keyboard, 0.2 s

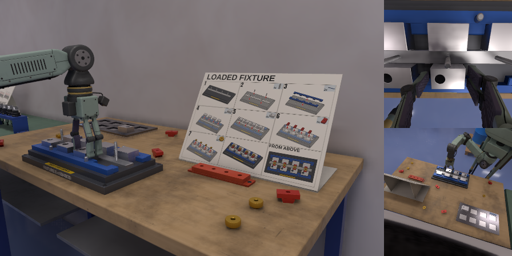R -301 234 810, 0 100 0, 79 0 -61, 72. Base. Camera 1164, 0 22 98, 100 2 0

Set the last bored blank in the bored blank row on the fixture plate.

> r12 w2
